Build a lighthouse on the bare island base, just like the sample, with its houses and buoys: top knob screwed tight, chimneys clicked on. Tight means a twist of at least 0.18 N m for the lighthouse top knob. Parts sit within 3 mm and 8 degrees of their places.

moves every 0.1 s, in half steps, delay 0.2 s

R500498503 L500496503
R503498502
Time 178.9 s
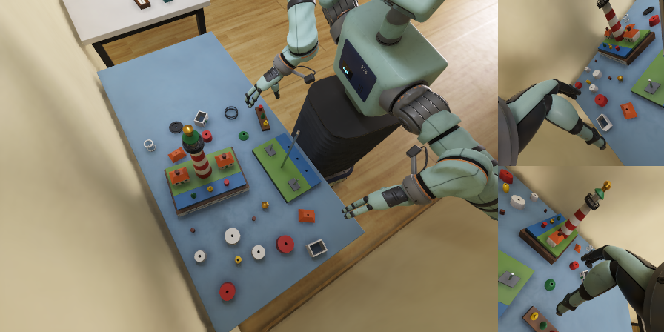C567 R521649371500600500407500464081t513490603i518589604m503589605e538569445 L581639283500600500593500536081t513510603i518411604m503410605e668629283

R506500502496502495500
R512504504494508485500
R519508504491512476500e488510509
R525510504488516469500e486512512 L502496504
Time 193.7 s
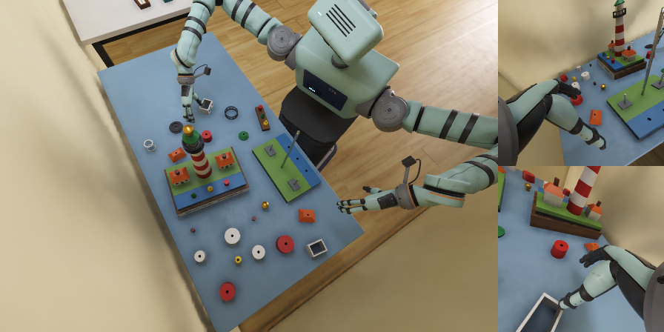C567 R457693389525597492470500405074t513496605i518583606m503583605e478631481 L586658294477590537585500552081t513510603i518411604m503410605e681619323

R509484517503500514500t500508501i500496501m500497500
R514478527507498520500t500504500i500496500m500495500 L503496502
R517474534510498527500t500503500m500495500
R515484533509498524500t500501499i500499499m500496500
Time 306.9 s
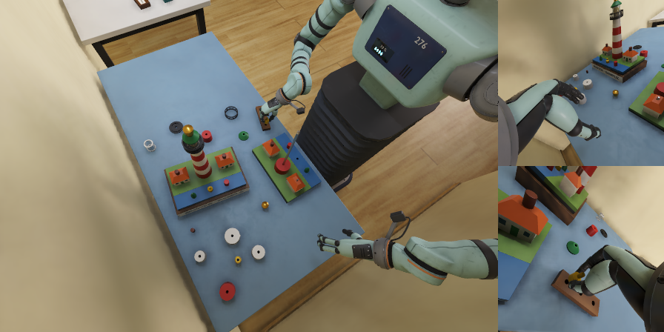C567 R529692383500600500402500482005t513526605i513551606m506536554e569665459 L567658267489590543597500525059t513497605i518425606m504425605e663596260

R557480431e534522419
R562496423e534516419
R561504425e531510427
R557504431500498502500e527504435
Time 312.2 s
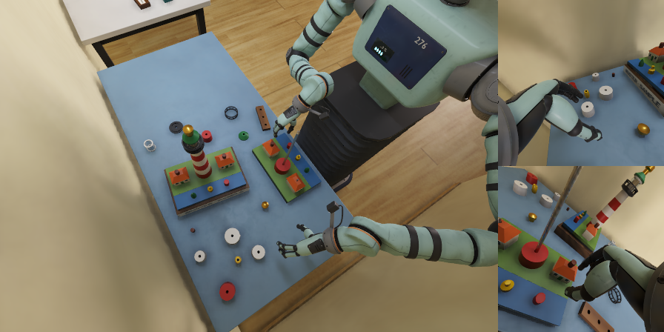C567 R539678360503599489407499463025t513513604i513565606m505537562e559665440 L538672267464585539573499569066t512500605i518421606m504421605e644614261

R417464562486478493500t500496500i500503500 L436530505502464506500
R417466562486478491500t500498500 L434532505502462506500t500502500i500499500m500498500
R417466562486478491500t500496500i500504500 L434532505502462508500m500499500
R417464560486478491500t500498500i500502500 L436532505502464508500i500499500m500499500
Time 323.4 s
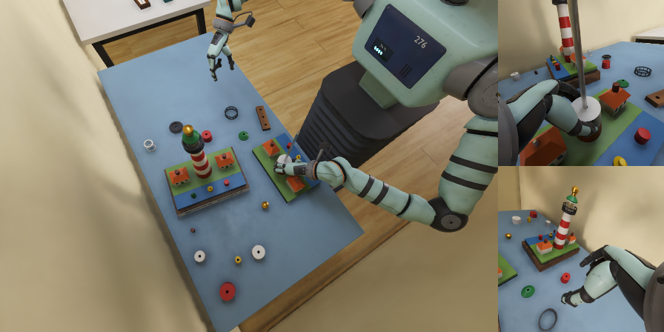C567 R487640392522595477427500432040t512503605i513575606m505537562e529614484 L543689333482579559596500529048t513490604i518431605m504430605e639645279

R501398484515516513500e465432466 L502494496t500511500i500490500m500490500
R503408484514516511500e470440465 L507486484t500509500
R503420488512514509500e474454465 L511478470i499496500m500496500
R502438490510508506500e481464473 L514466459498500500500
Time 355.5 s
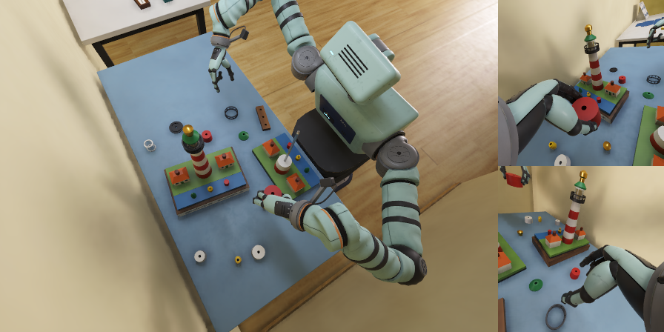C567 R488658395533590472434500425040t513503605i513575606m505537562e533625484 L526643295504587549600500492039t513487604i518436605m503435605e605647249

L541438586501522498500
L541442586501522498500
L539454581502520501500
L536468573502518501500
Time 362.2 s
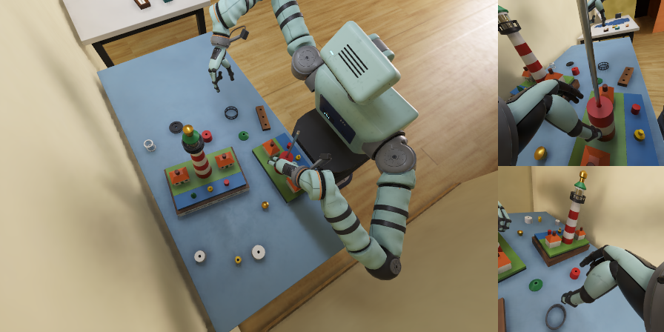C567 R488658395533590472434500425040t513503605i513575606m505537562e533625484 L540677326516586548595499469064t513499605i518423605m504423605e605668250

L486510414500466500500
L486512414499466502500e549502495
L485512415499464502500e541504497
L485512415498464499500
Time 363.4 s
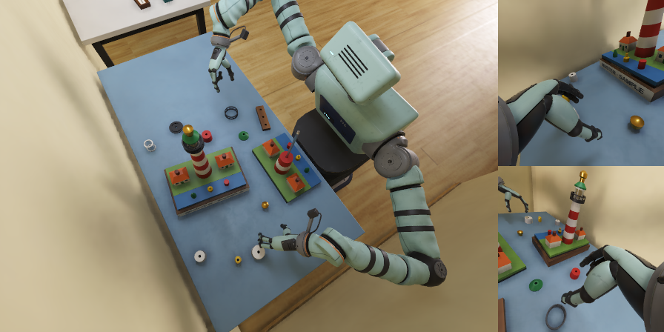C567 R488658395533590472434500425040t513503605i513575606m505537562e533625484 L528684269478586546590500543064t513499605i518423605m503422605e631664247

L488528441497474501500
L494530466499484502500
L497528488499492502500
L501516498
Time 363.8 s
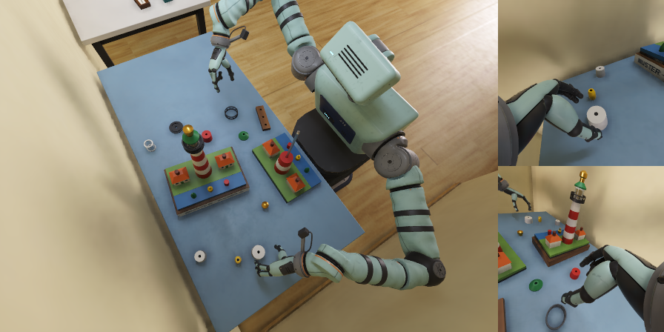C567 R488658395533590472434500425040t513503605i513575606m505537562e533625483 L525689253469587539578500563065t513499605i518422605m503422605e631666247

L502504501
hold
hold
hold
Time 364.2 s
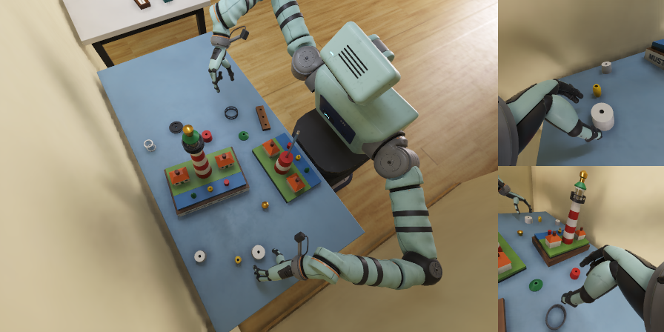C567 R488658395533590472434500425040t513503605i513575606m505537562e533625484 L524693251467587538576500565065t513499605i518422605m503422605e631668247

hold
hold
L501496503
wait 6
L496508509t500499500m500501500
L490520517t500493500i500504500m500503500
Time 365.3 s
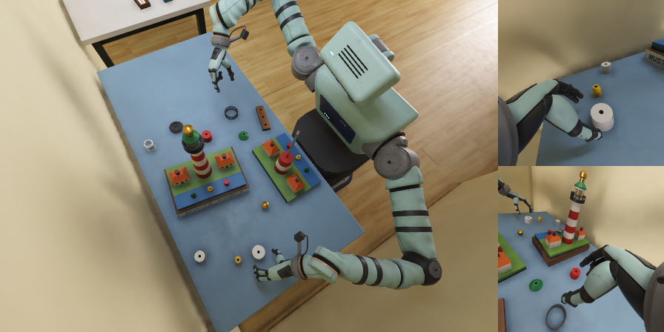C567 R488658395533590472434500425040t513503605i513575606m505537562e533625483 L524693251467587538576500565065t513499605i518422605m503422605e631668247

L488526521t500499500i500502500m500502500
L487526523t500497500i500504500m500504500
L489522519t500494500i500503500
L492514512t500499500i500501500m500502500
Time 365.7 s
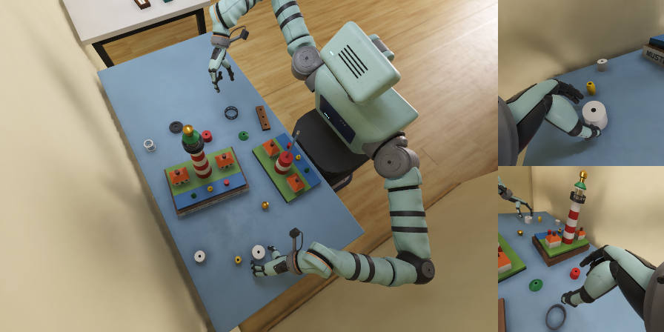C567 R488658395533590472434500425040t513503605i513575606m505537562e533625483 L522698255467587538576500565059t513496605i518424605m504424605e629671248

L497508507t499495500i500505500m500505500
L501504503i500510500m500505500
L502500501i500504500m500505500
Lt500496500i500505500m500505500
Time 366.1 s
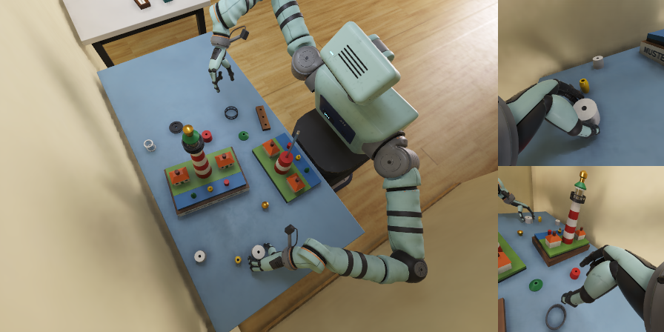C567 R488658395533590472434500425040t513503605i513575606m505537562e533625484 L520702257467587538576500565051t513492605i518429606m504429605e626674248

Li500505500m500505500
Lt500496500m500505500
Lt500496500i500506500m500505500
Lt500496499i500503499m500501499
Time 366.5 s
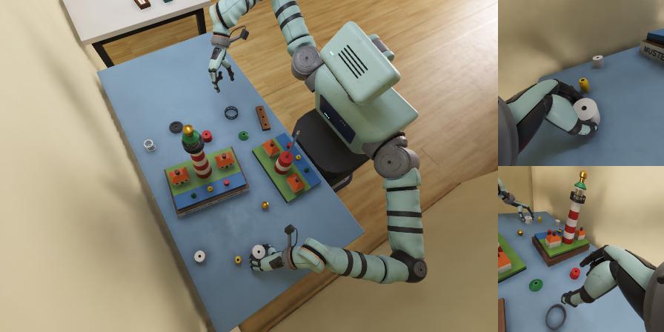C567 R488658395533590472434500425040t513503605i513575606m505537562e533625484 L520702257467587538576500565040t513488605i518436606m504435605e626674248

Lt501484497i500509498m500504499
Lt502474494i499515496m500507498
Lt503471492i499518495m500509498
Lt503471491i499520494m500511497
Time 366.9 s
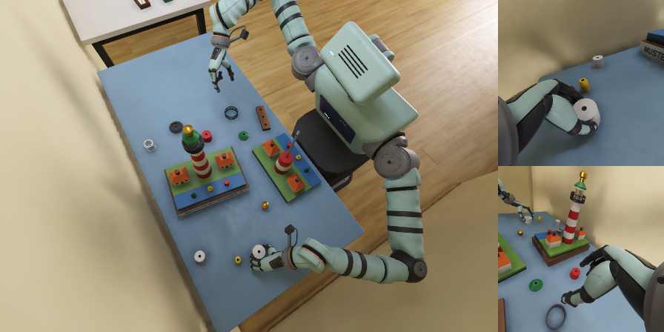C567 R488658395533590472434500425040t513503605i513575606m505537562e533625484 L520702257467587538576500565037t513487604i518438605m504436605e626674248

Lt503471492
Lt502472492
hold
L502494501
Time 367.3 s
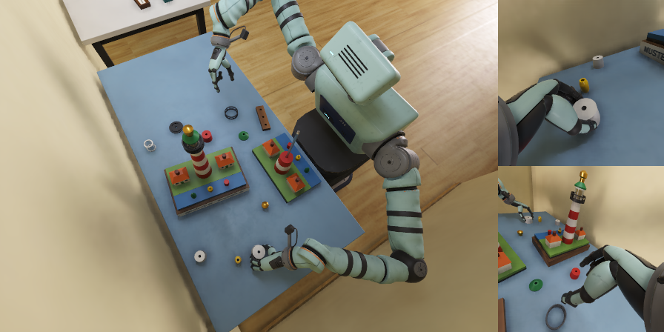C567 R488658395533590472434500425040t513503605i513575606m505537562e533625484 L520702257467587538576500565036t513486604i517439605m503437605e626674248

L502476501
L504454502
L506430512501504498500
L507410523501510498500
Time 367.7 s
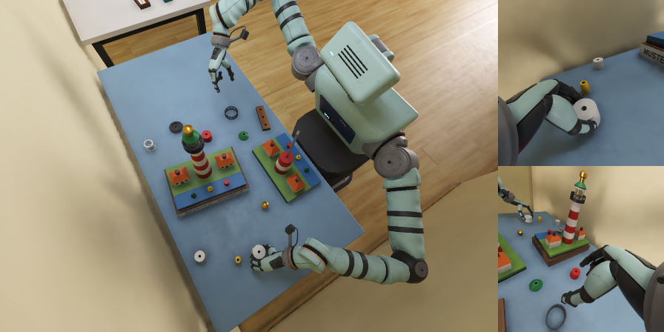C567 R488658395533590472434500425040t513503605i513575606m505537562e533625484 L520699257467587538576500565036t513486604i517439605m503437605e626673248

L513408542500520500500
L519414558500528500500
L521420568500532500500
L523424573502534501500
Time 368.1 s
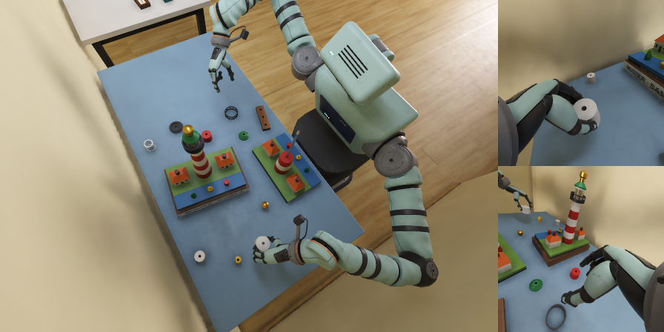C567 R488658395533590472434500425040t513503605i513575606m505537562e533625484 L522681264472587541582500557036t513486604i517439605m503437605e625664247

L522426575502534501500e475482501
L522424575500534500500e466484502
L524424576500536500500e463476503
L522426575500536500500e458474504
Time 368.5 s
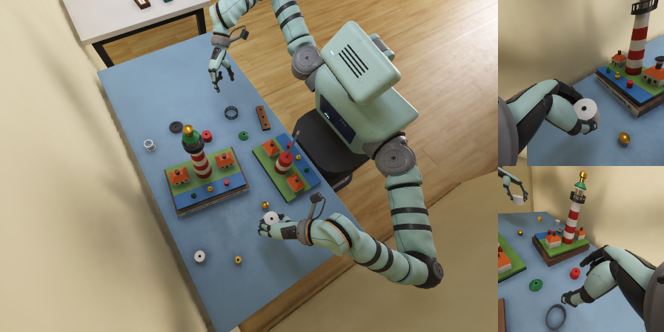C567 R488658395533590472434500425040t513503605i513575606m505537562e533624484 L527665280482587546594500535036t513486605i517439605m503437605e622658246

L522426575500534500500
L524426576503534499500
L524424576503534499500
L522424575500534500500
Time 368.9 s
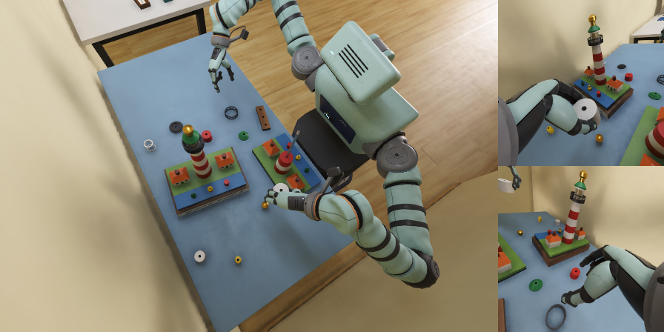C567 R488658395533590472434500425040t513503605i513575606m505537562e533624484 L532649297495587548600500509035t513486605i517439605m503437605e614651247

L522426575500536500500
L522428575502534501500
L521440572502530501500
L522458566502526501500
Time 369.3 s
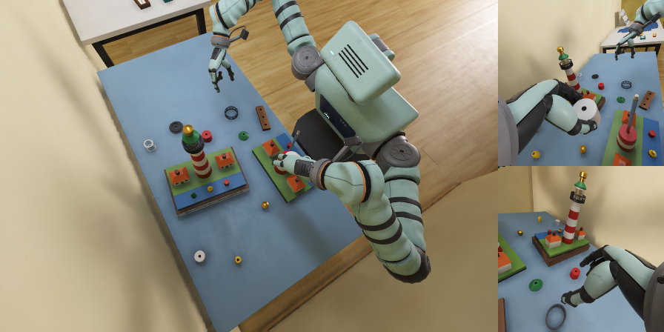C567 R488658395533590472434500425040t513503605i513575606m505537562e533624483 L537631315510587548598500480035t513486604i517439605m503437605e600640252

L517486548502518501500
L513508528
L507510512
L504502502
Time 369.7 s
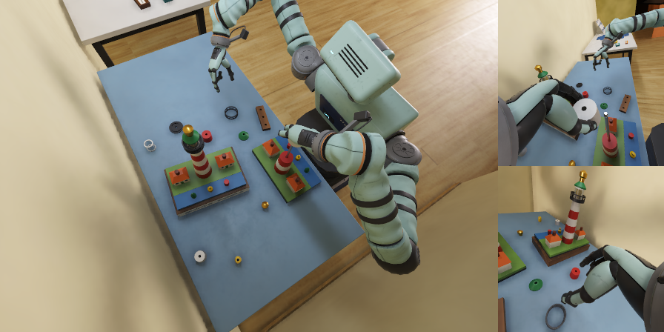C567 R487658395533590472434500425040t513503605i513575606m505537562e533624484 L540627326516587546594500467035t513486604i517439605m503437605e594636255

Lt501471491
hold
hold
hold
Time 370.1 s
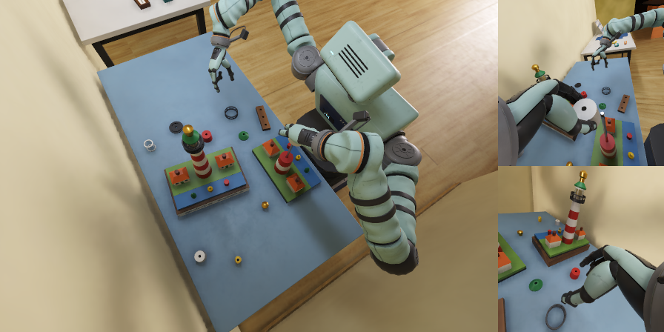C567 R488658395533590472434500425040t513503605i513575606m505537562e533624484 L540628327516587546594501467035t512486604i517439605m503437605e593637255

hold
hold
hold
L504498500
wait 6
L508498515497500501500
L514500531496500500500
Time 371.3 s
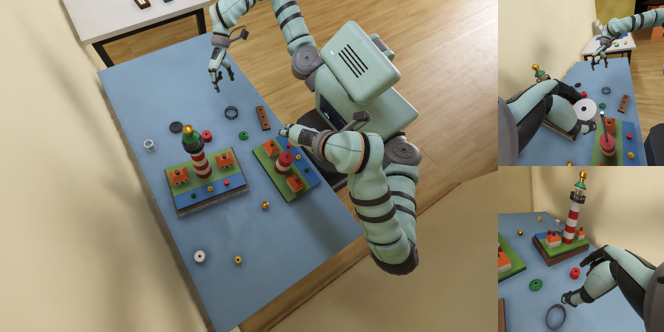C567 R488658395533590472434500425040t513503605i513575606m505537562e533624484 L541629327516587547594501467035t511486604i517439605m503437605e594637255

L515500534496500500500
L513500528
L507502517e486504507
L505504504
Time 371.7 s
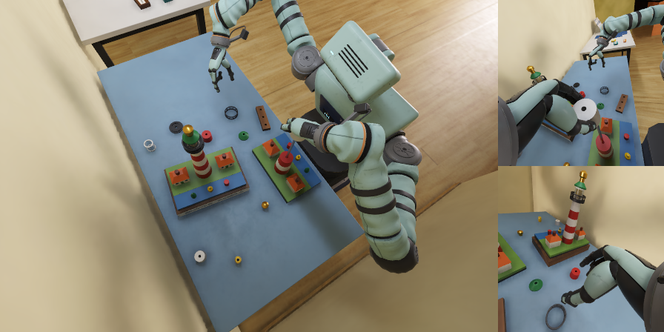C567 R488658395533590472434500425040t513503605i513575606m505537562e533624484 L542629332516588544594500467035t511486604i517439605m503437605e592635256

L503508499t503471491
L503510499
hold
hold
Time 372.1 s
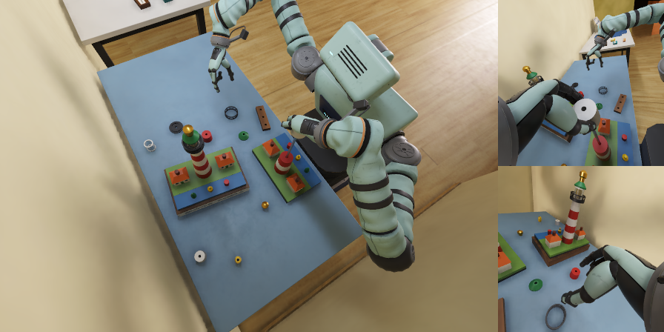C567 R487658395533590472434500425040t513503605i513575606m505537562e533625483 L543631334516588544594500467035t511486604i517439605m503437605e591636256

hold
L503508499
L503518499
L503524499
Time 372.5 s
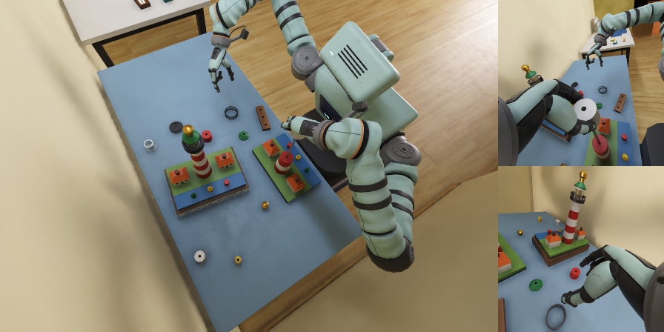C567 R488658395533590472434500425040t513503605i513575606m505537562e533625484 L543632334516588544594500467035t511486604i517439605m503437605e591637256

L503532499
L504552500
L504570500t504471492
L503578499e507564490
